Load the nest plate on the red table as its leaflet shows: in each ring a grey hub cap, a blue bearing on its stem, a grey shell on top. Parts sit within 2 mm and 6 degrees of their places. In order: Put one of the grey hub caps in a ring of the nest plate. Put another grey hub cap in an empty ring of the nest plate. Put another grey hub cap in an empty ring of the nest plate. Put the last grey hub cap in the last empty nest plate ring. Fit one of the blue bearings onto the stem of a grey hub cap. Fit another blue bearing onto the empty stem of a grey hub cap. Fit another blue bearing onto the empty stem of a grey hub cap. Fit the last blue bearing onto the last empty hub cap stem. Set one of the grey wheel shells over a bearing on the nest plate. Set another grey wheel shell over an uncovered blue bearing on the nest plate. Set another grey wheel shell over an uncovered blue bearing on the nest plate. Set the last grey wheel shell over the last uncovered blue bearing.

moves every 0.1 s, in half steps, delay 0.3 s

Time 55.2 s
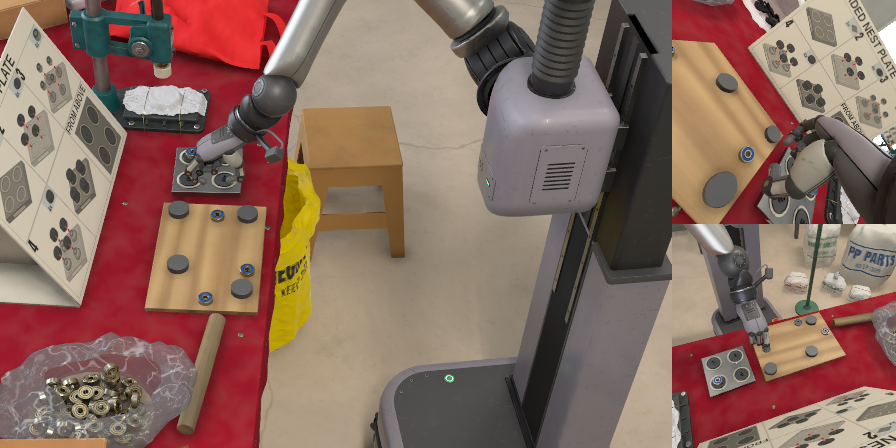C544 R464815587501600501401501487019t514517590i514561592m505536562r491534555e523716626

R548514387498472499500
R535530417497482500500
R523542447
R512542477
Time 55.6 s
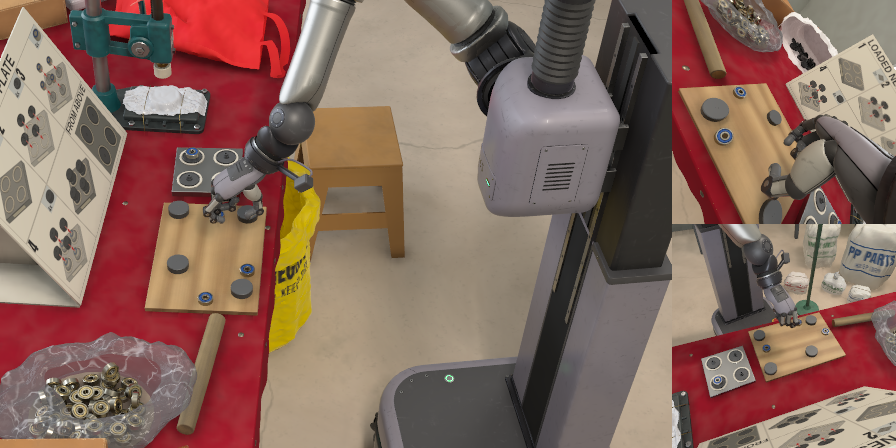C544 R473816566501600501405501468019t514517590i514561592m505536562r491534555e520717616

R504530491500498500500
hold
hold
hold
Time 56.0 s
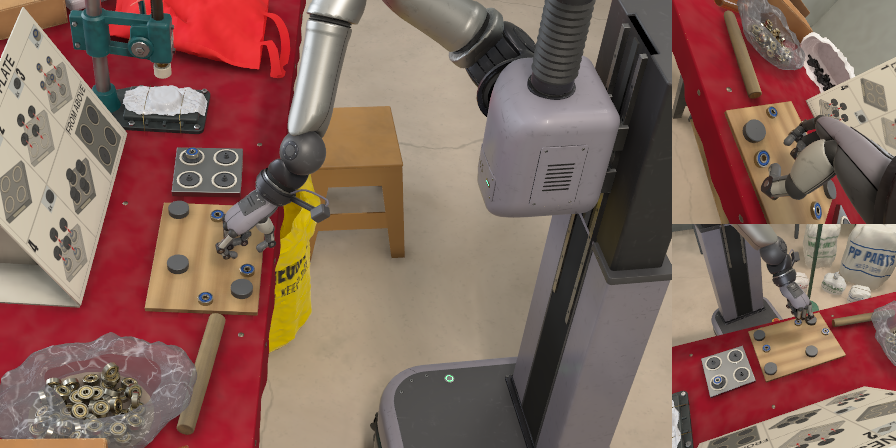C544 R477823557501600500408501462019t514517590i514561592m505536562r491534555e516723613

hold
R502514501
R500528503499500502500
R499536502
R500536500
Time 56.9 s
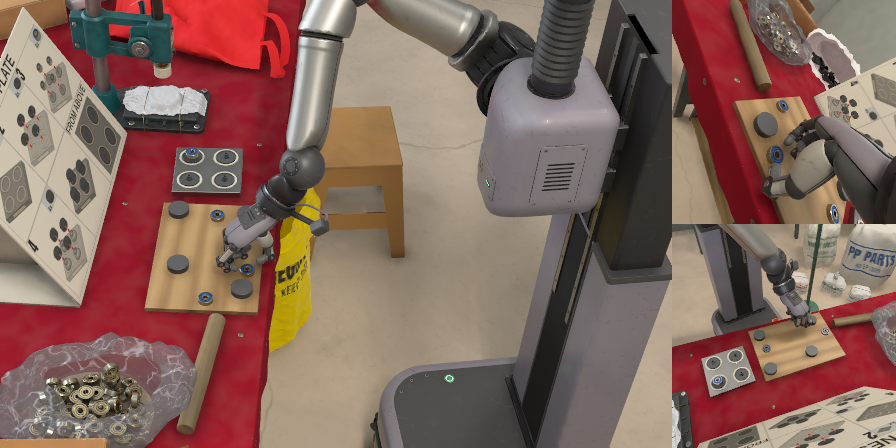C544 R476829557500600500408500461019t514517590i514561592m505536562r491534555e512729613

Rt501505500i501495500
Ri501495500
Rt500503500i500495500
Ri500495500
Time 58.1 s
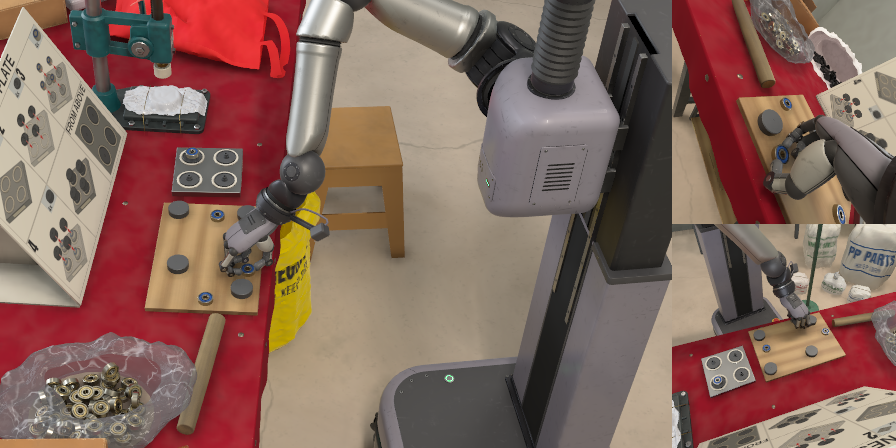C544 R476830557500600500408500461010t514522590i515554591m505536559r491534553e512729613

hold
Rm500500498r500501498
R500492500
R500478500m500501498r500501498
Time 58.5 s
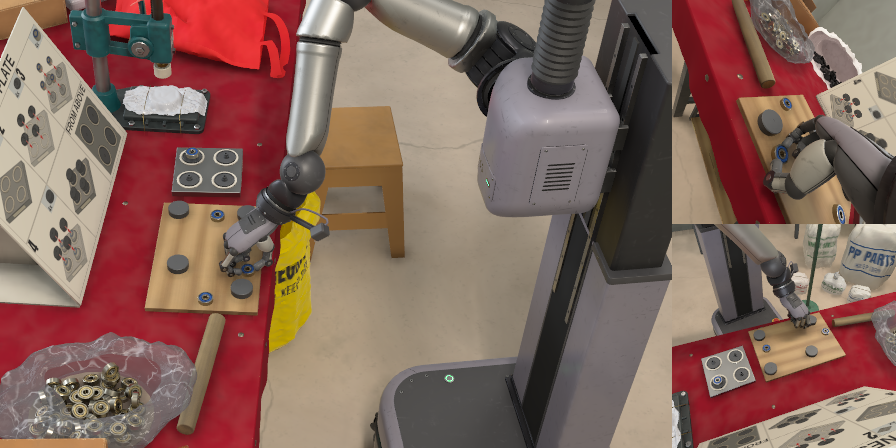C544 R476830557500600500408500461010t515523590i515554592m505536556r491534550e512729613

R499456504
R497432510e533444509
R485424531500506500500r500501499e540440519
R469436561500516500500e538450532
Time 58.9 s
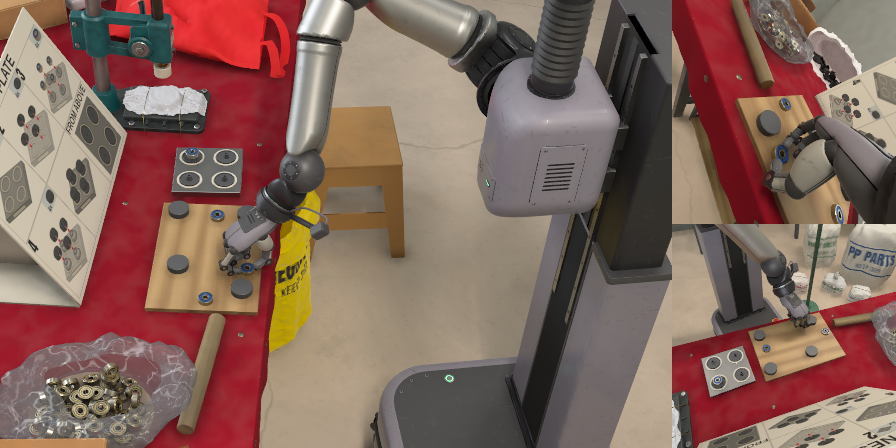C544 R476827557500600500408500461011t515523590i514554592m505537553r491535548e514727613

R455458588500526500500e530468541
R447480605500532500500e519486546
R443492611500534500500e513496544
R442498613502534501500e508502540
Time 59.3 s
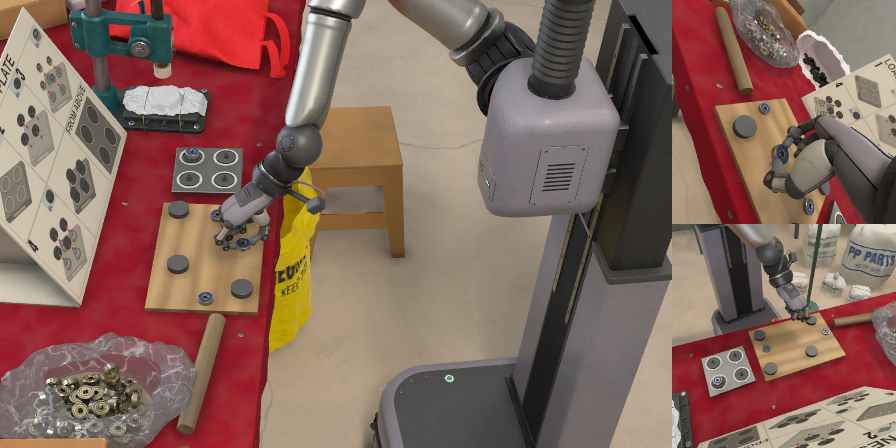C544 R473817564500600500406500466011t515523590i514554592m505537553r491536547e520718618

R440498615502534501500e506504533
R442498613502534501500e505506528
R443498611500534500500e501508523
R443502607500534500500e497512518
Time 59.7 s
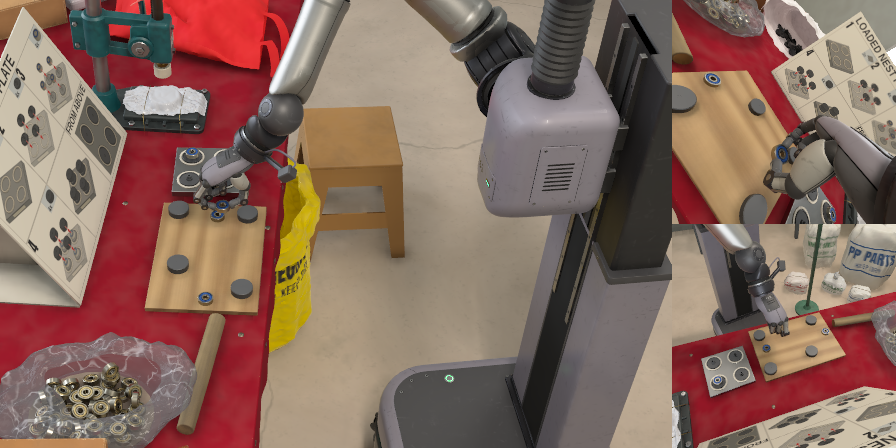C544 R463816583500600500401500486011t515523590i514554592m505537553r491536547e522718626

R451508593500526500500e491518516
R465520570502516501500
R479526544
R490524520
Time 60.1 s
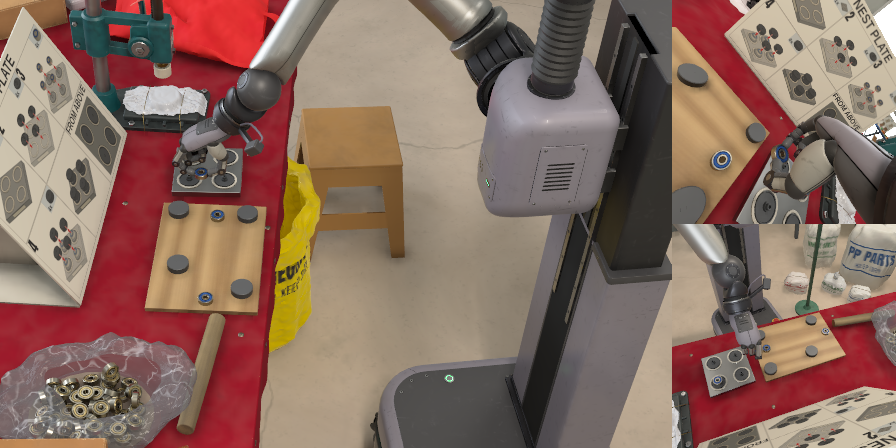C544 R452816604500600499400500508011t515523590i514554592m505537553r491536547e522719629

R497516505
hold
R501502498
hold
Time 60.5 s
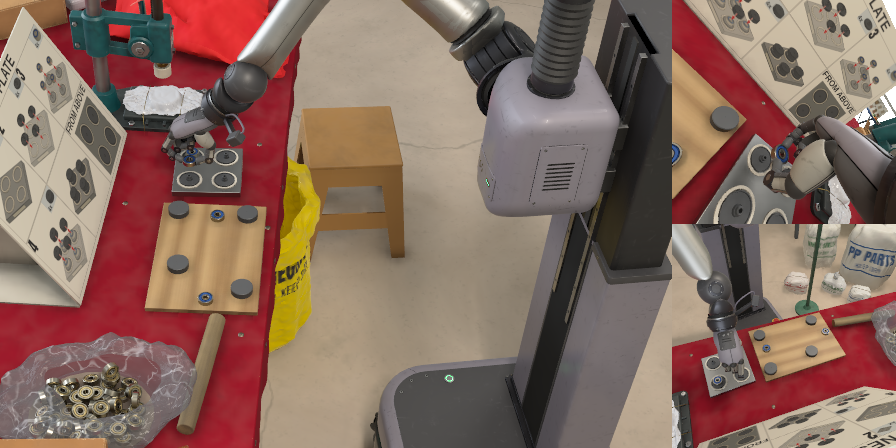C544 R449820610500600500401500511011t515523590i514554592m505537553r491536547e520723631

hold
hold
R501508498499500487500e491498471
R497516498499500477500e484508467
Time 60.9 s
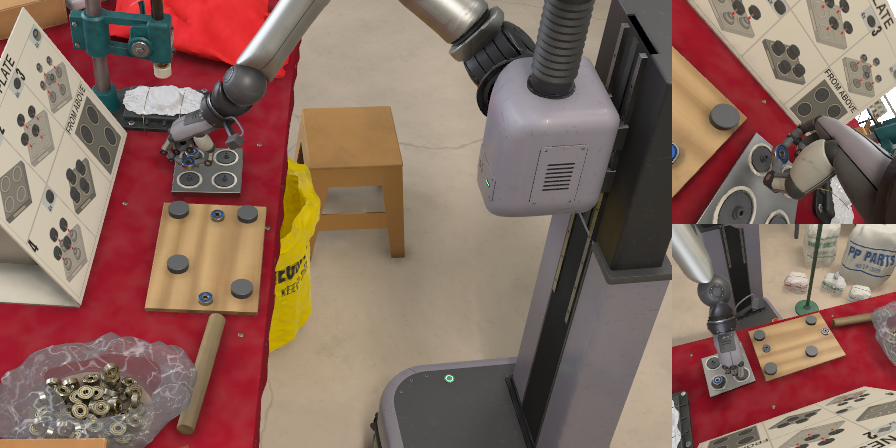C544 R448821610499600500401499511011t515523590i514554592m505537553r491536547e519723631

R492522497499500470500e480528490
R492524494498500472500e482546522
R497520498496500478500e486542527
R501514498
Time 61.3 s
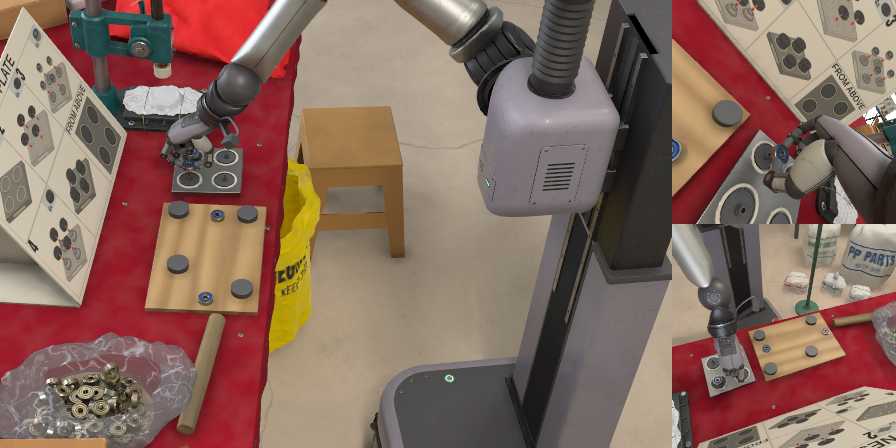C544 R448823610510600500401510511011t515523590i514554592m505537553r491536547e517725628

R506506499
R508502496502500501500
R507502497504500512500
R507502497504500522500e500462431
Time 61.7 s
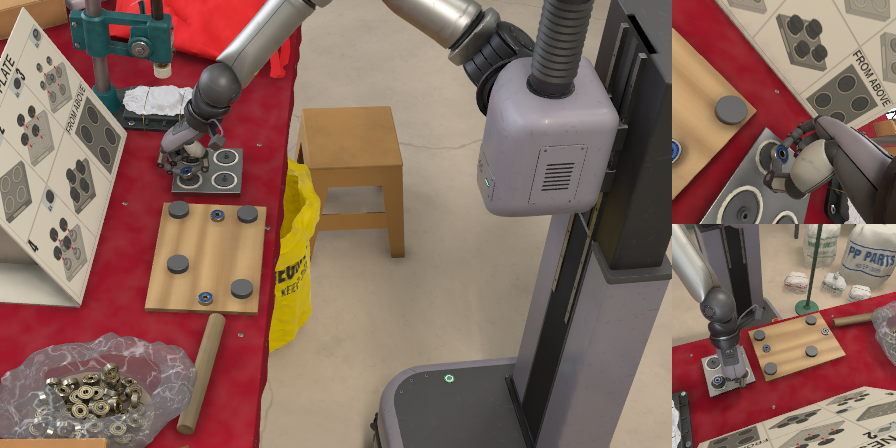C544 R448827610520598498403520511011t515523590i514554592m505537553r491536547e515730631

R509502501503500527500e502466438
R508504499503500524500e502482470
R506506499502500518500e501500508
R501504498500500514500
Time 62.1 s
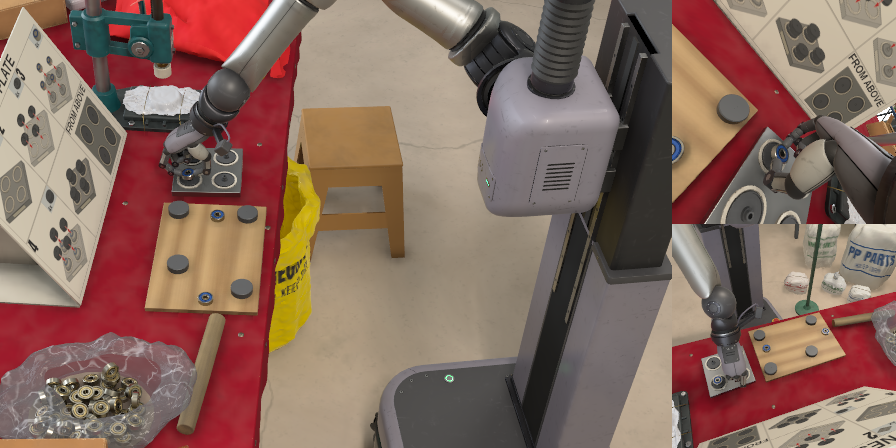C544 R448827610509600500401509511011t515523590i514554592m505537553r491536547e516725623

hold
hold
R500498497500500503500
hold
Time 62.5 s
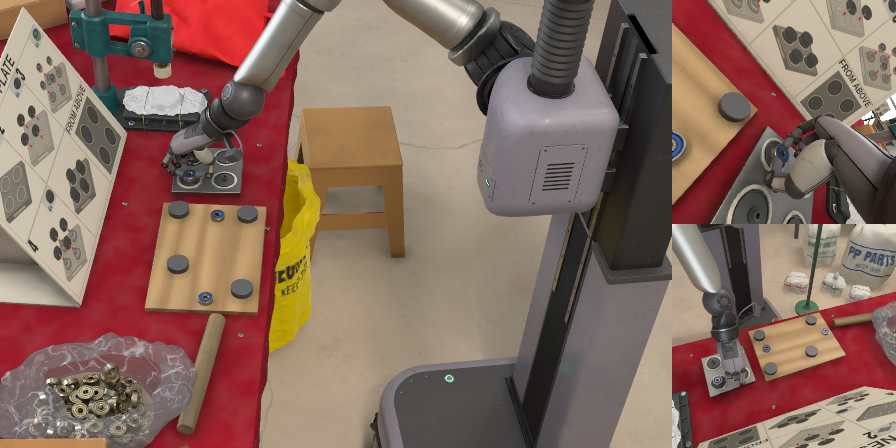C544 R449828610500600501401500511010t515523590i514555592m505537553r491536547e516726625

hold
Rt499505498i502492496
Rt500503499i501496498
Rt501500500i500499500
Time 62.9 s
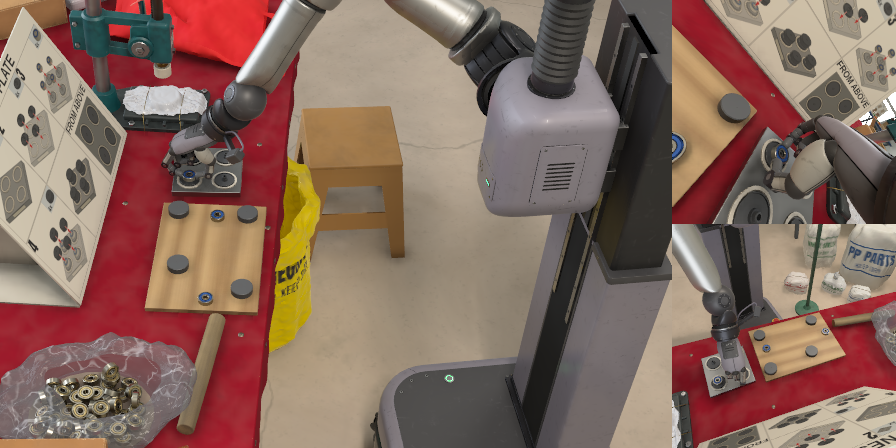C544 R448828610499600501401499511010t515523590i514555592m505537553r491536547e516726626

Rt500498500i499501500
Rt499497500i499503500
Rt499495501i499504500
Rt499495501i499506500m500499502r500499502
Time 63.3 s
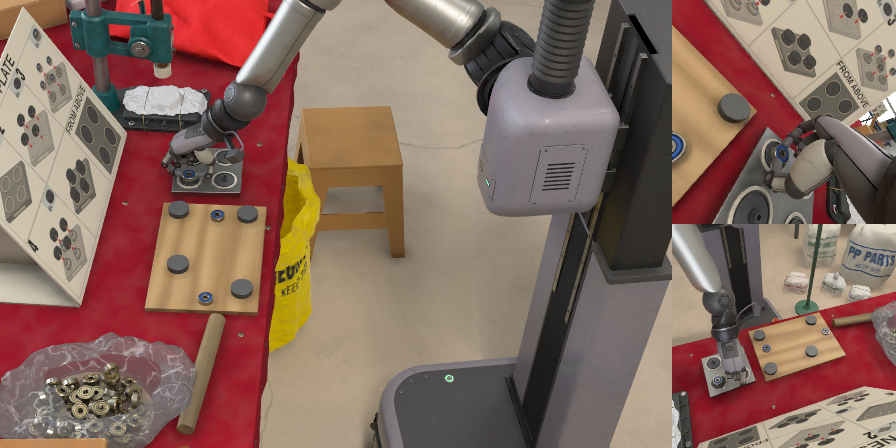C544 R448828610499600501401499511012t515522591i514556592m505537553r491536547e516726626

Rt500498500i500504500m500500505r500499504
Rm500499506r500498505
Rm500500506r500499505
Rm500500504r500499504
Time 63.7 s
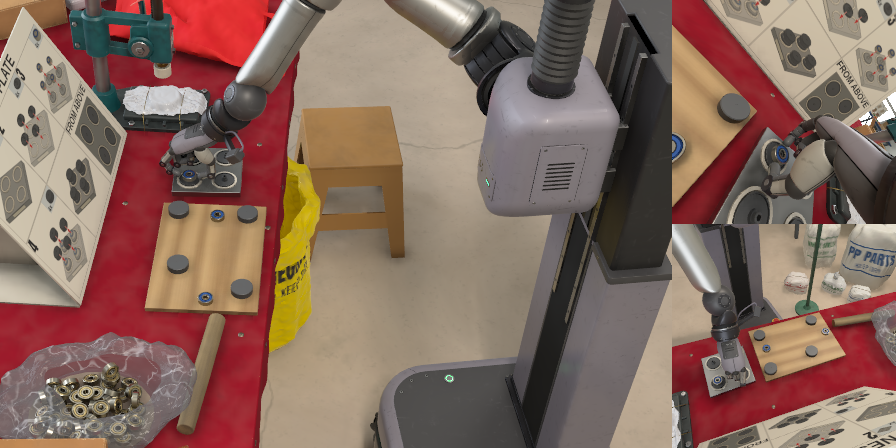C544 R448828610499600501401499511019t514517591i514561592m505537555r491535549e516726626

Rm500500503r500500503
hold
hold
R501484498
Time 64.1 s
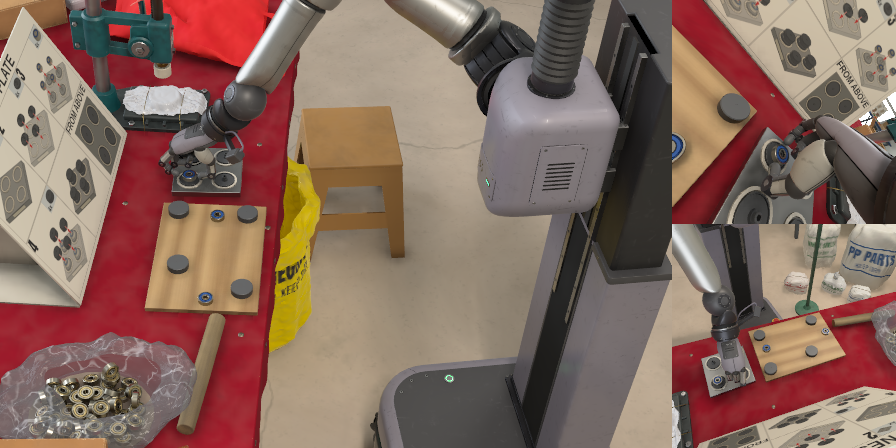C544 R448828610499600501401499511019t514518591i514562592m505536562r491534555e516726626

R502468497
R507452490
R512444484500498500500
R516452477500488500500
R517466473501476498500
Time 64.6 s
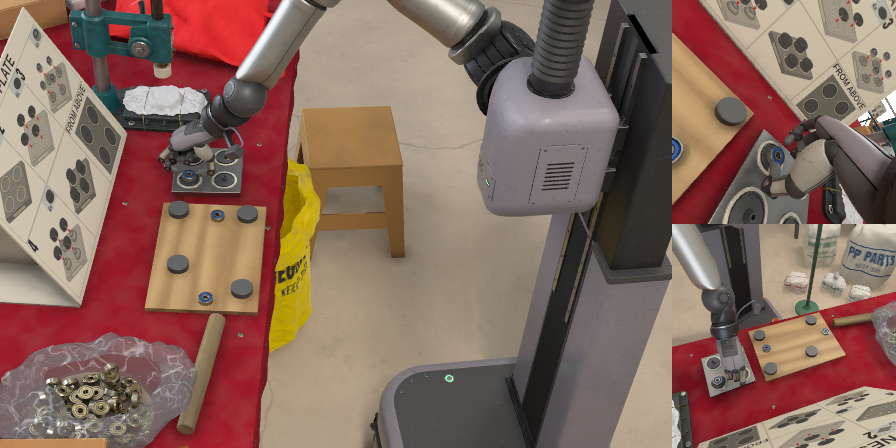C544 R448824609499600501401499511019t514518591i514562592m505536562r491534555e517723624

R519480470501466498500
R520488468500460500500
R522492469500458500500
R520494468498458499500
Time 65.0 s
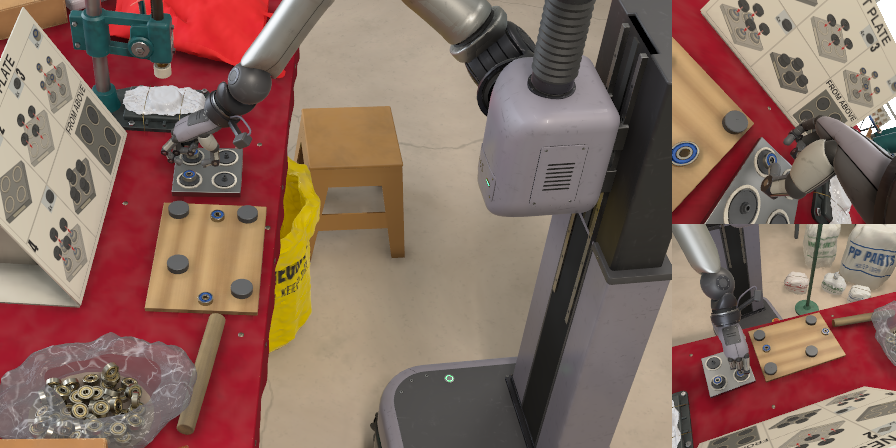C544 R451817605499600501400499497019t514518591i514562592m505536562r491534555e521717622

R520496468498456499500
R522500466500456497500
R522500466500456500500
R520500468500456500500
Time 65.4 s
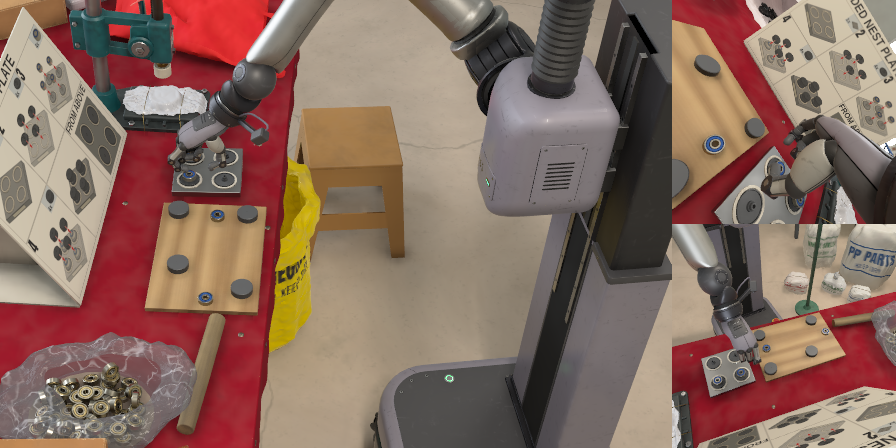C544 R454816600500600500403500475019t514518591i514562592m505536562r491534555e522717626

R520500468500456500500
R520502468500458500500
R522504466501462498500
R522508466500468497500
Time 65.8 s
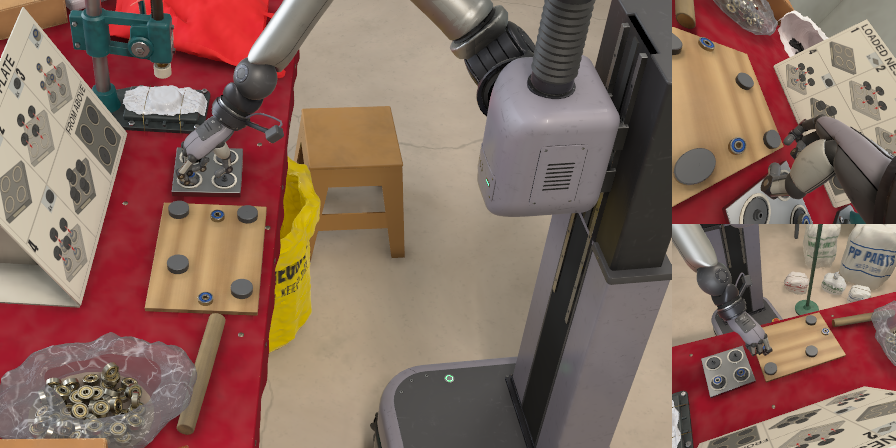C544 R458817595500600500413500450019t514518591i514562592m505536562r491534555e522718628

R519520470498478499500
R516532477
R509534487
R505524493
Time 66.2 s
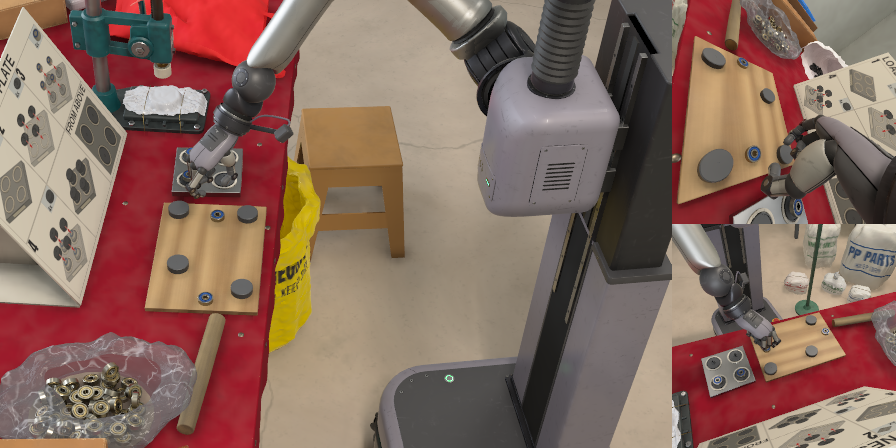C544 R462819589501600500426501433019t514518591i514562592m505536562r491534555e521719628

R502512497
hold
R501500498
hold
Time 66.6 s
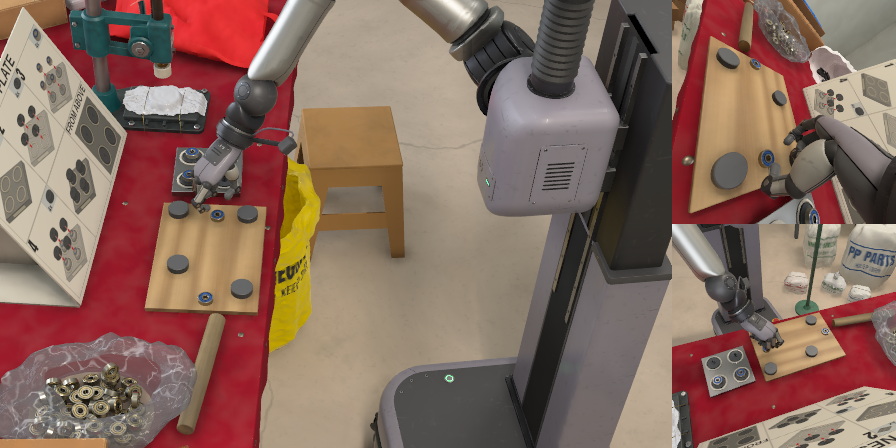C544 R462823588501600500426500432019t514518591i514562592m505536562r491534555e519723631

hold
R501514498502500501500
R498526499
R498536499
R498534499
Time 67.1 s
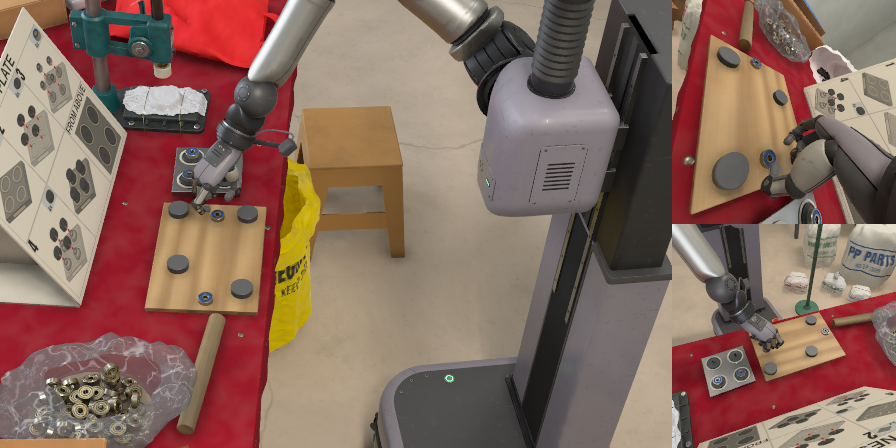C544 R462824587501600500426500433019t514518591i514562592m505536562r491534555e519724631

R503524500
hold
R501502498
Rt500504500i500495500
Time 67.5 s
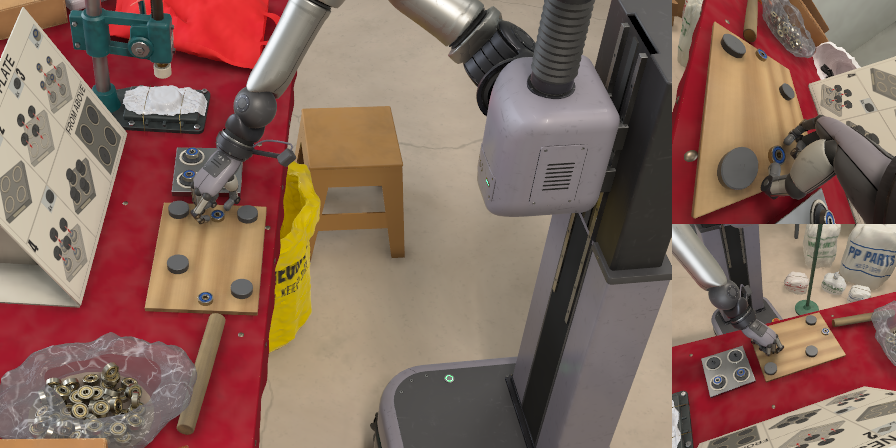C544 R462830588500600500426501432019t514518591i514562592m505536562r491534555e517729633

Rt500505500
Ri500495500
Ri501495500
Ri501495500
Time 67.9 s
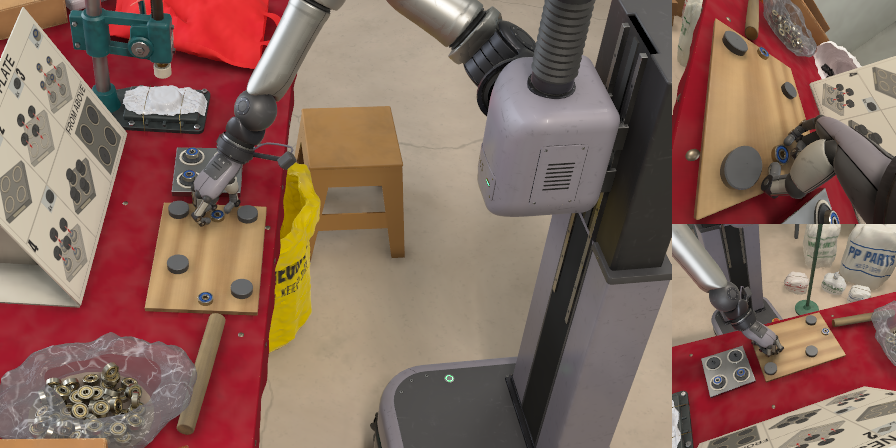C544 R462830588500600500426500432014t514520591i514558592m505536562r491534555e516730633

Rt499498499i500498499
Rt500501498i500497498m500500499r500500499
Rt501505498i501495497m500500497r500500497
Ri501496498
Rt501506498i501494498m500500497
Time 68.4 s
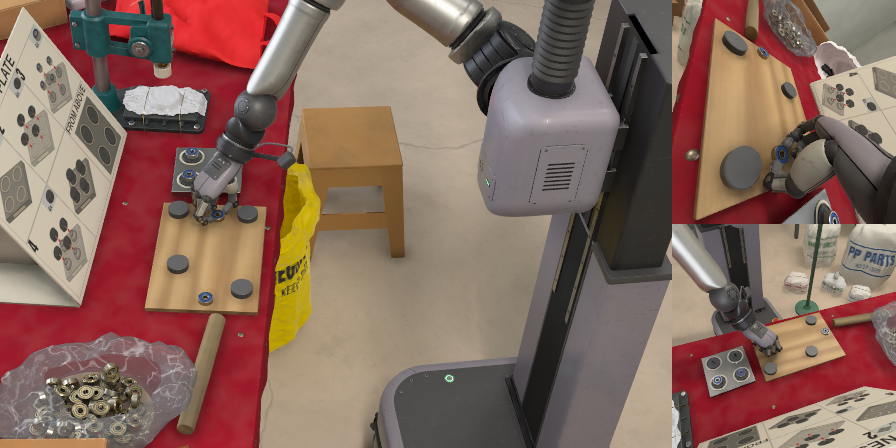C544 R462830588500600500426500432012t514520590i515555591m505536562r491534555e516730633

Rt500506498m500500497r500500498
Ri501493498r500500498
Rm500500497r500500498
Rr500500498
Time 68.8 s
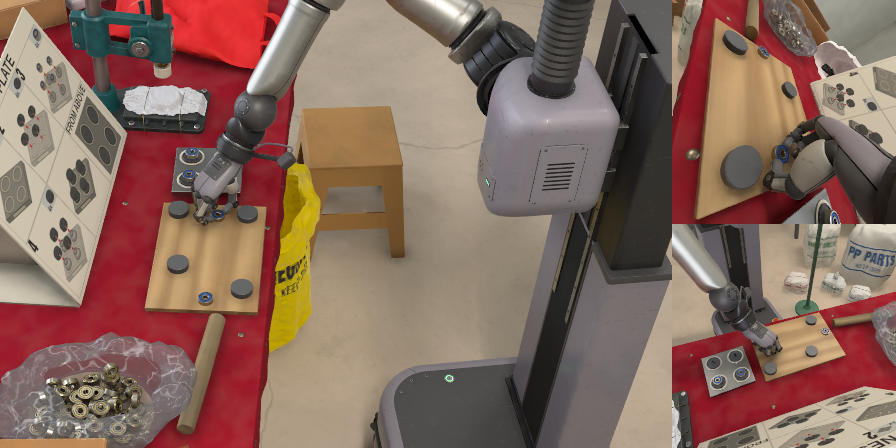C544 R462830588500600500426500432010t515523590i515555591m505536559r491534552e516730633

hold
R501490498m500500498r500501498
R501476498
R502456501
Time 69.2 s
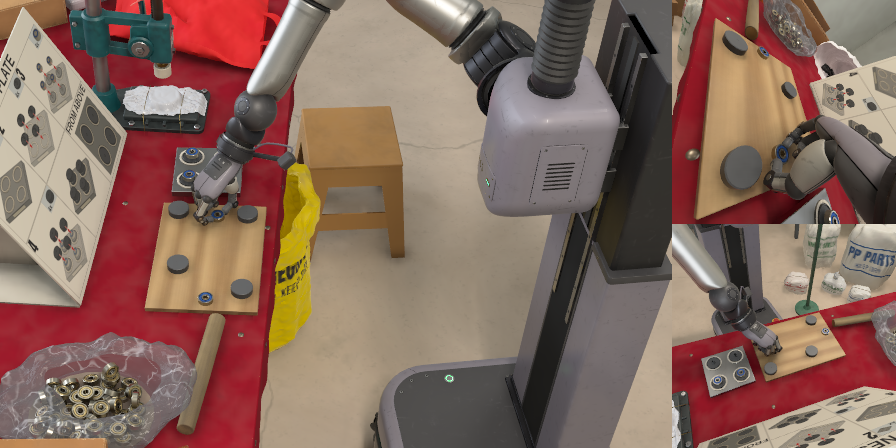C544 R462830588500600500426500432010t515523590i515555592m505536555r491534550e516730633

R503438507m500501499r500501499
R504434518502506501500
R502444531502516501500
R503462541500526500500
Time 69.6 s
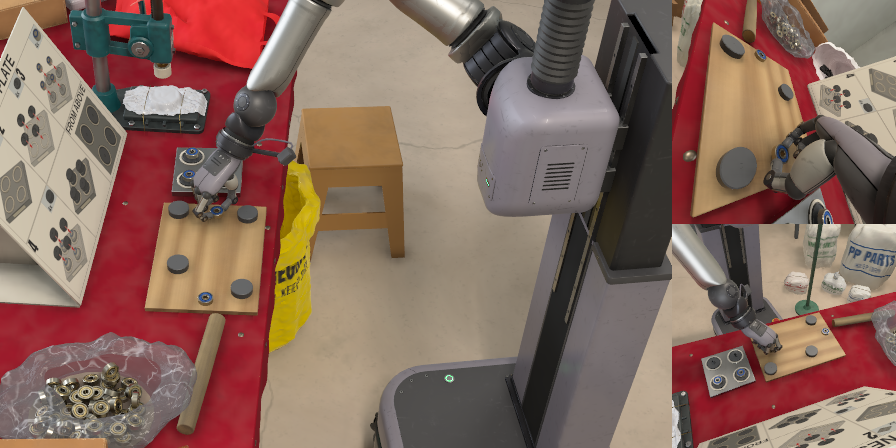C544 R462824588500600500426500432010t515523590i515555592m505537554r491535548e519725632

R502476548500536500500
R503488551500540500500
R503494551500542500500
R503496551500544500500e517496524
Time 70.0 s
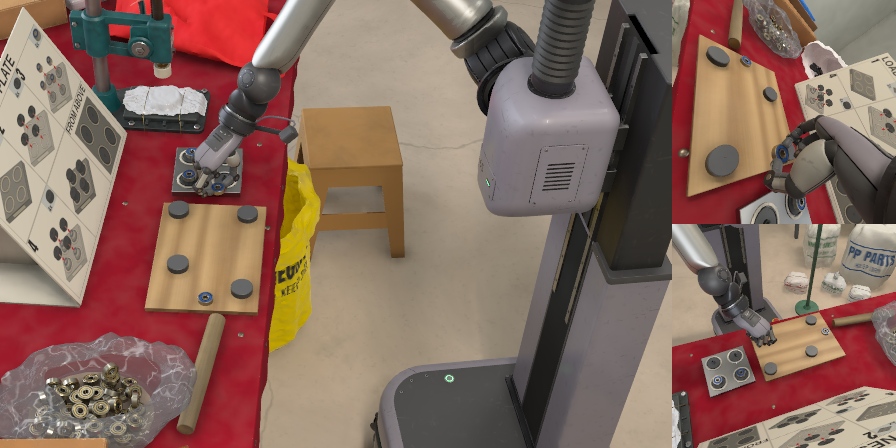C544 R462817595500600500418500443011t515523590i515555592m505537553r491536548e524718632

R503498551500544500500e517498527
R503498554502544501500e516500526
R503498554502544501500e514500522
R502498553500544500500e513500519
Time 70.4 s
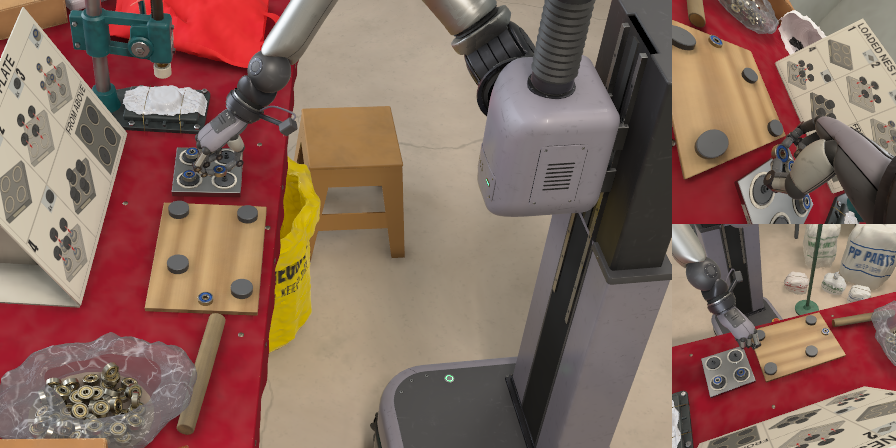C544 R462816603500600500407500463011t515523590i515555592m505537553r491536548e527716636

R503500551500544500500e510500517
R503500551500544500500e510500514
R503500551502542501500e506500512
R503506551500536500500e505506513
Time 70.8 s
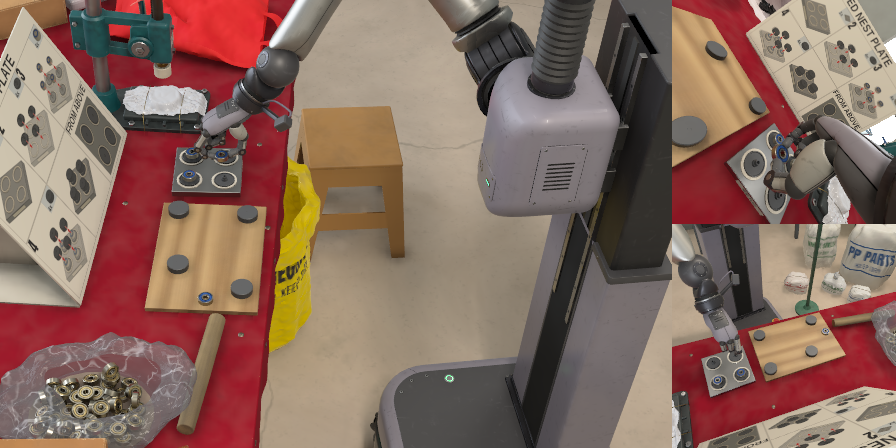C544 R463816612500600500401500488010t515523590i515555592m505537553r491536548e530717640

R504516547e502516521
R502522536e500520524
R500522520e496520519
R500514507e496516512
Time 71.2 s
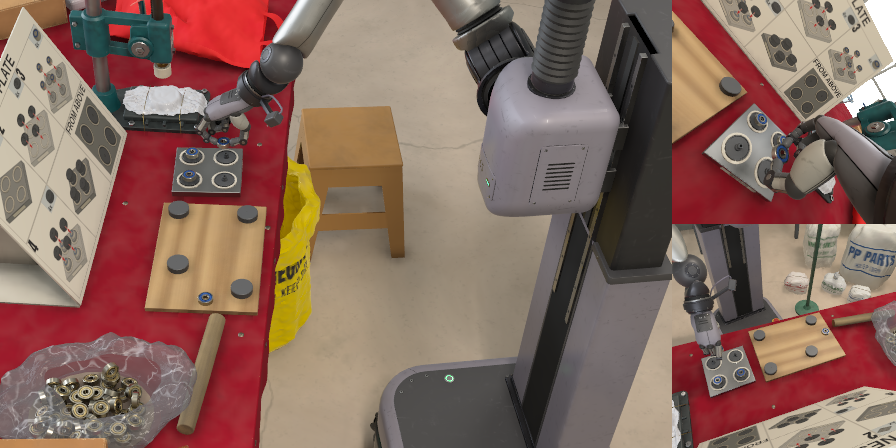C544 R463817622500600500401500513010t515523590i515555592m505537553r491536548e531717643

R501506498503500500500
hold
hold
R501500498500500500500
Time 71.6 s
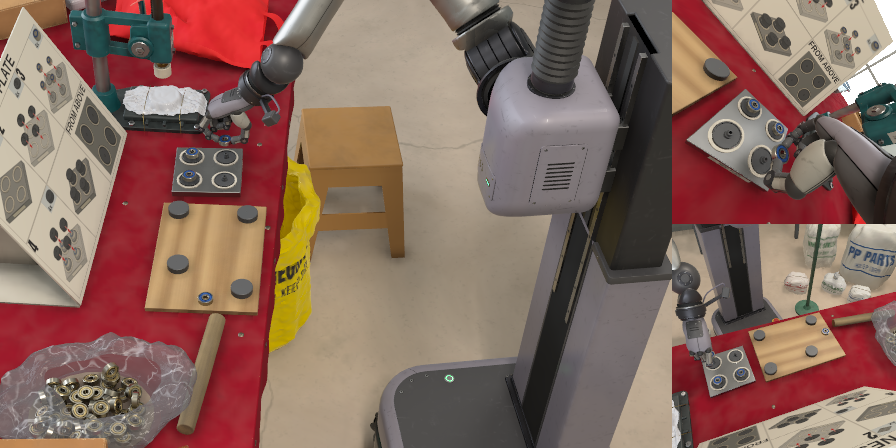C544 R463821625500600500401500514010t515523590i515555592m505537553r491536548e530720645

hold
R502500501498500499500
R502510501498500489500
R500520503498500479500
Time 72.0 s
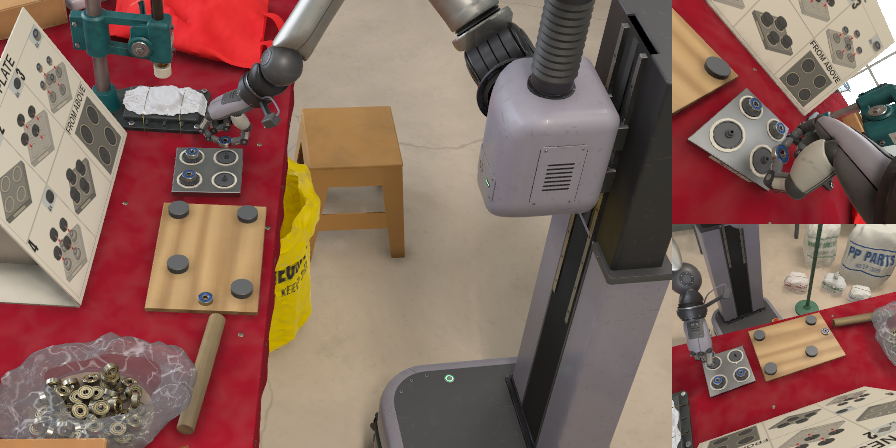C544 R463821625500600501401500514010t515523590i515555592m505537553r491536548e530720645

R499524502499500474500
R494524501498500479500
R493516500498500482500e448502318
R494510498498500489500e464510361
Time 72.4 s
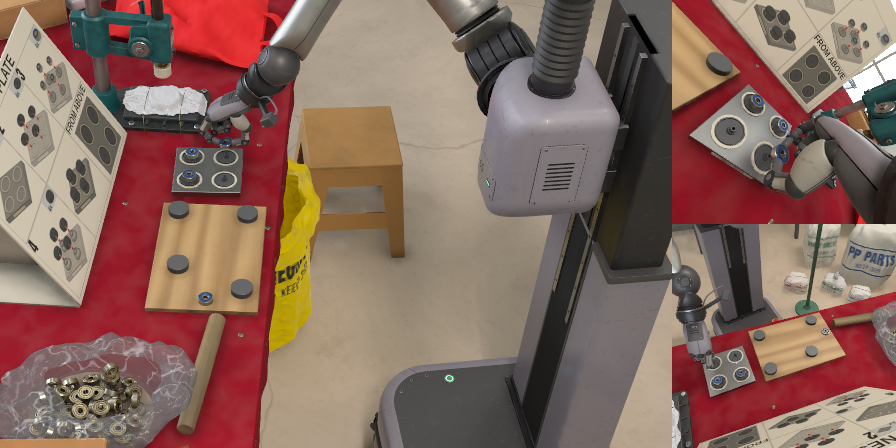C544 R464823626508600500401508514010t515523590i515555592m505537553r491536548e525718635

R501506496
R506504495
R512506501
R510506500501500508500e523502622
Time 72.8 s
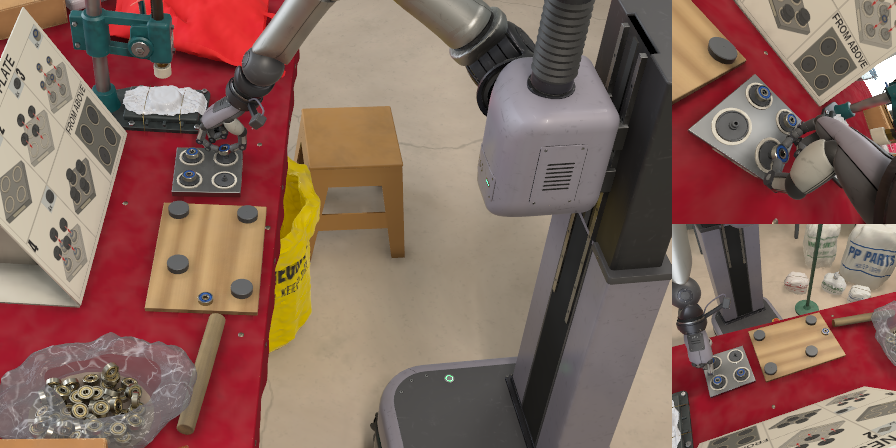C544 R463826626518598499403518514010t515523590i515555592m505537553r491536548e519718612

R508504499504500515500e537516676
R505500496502500521500
R504498498504500522500t500504499i501491496r500501499
R502498497504500525500
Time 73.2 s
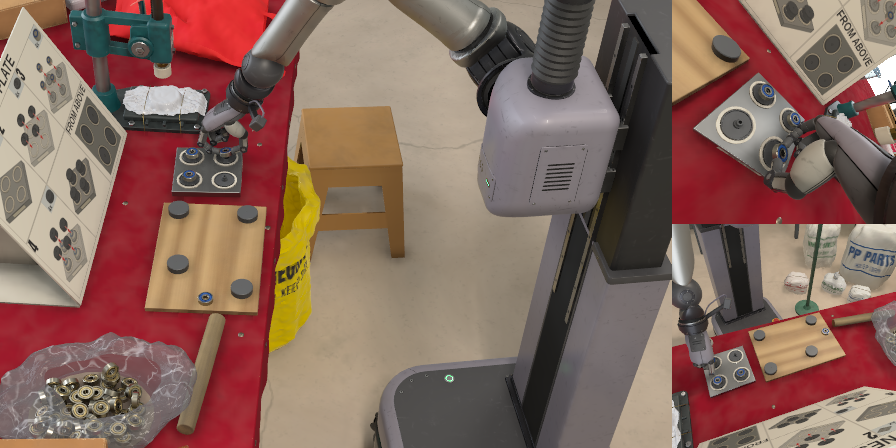C544 R464828625516599499402516514010t515524590i515555592m505537553r491536548e521719627

R500500497504500522500
R500502497500500517500
R501500498500500510500
R501500498
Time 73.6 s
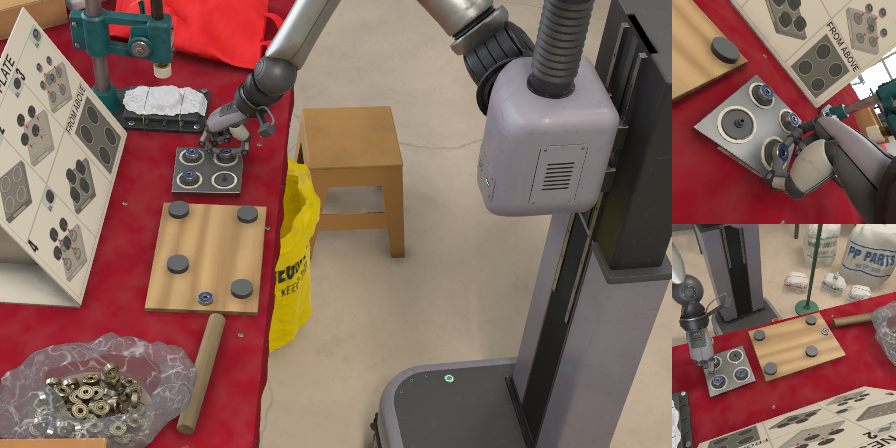C544 R463828626504600501401503514010t515523590i514555592m505537553r491537547e527725646

hold
hold
Rt500503499i501494498
Rt500501500i500498500
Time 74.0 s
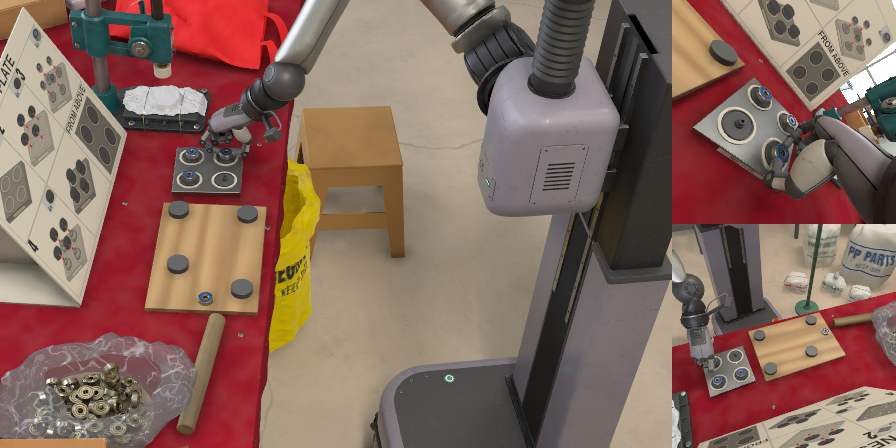C544 R463828625498600501401498514010t515523590i515555591m505537553r491537547e528727649

Rt500499500i500501500
Rt500498500i500502500
Rt500496500i500503500
Rt499495500i499504500
Ri499504500m500499504r500499504
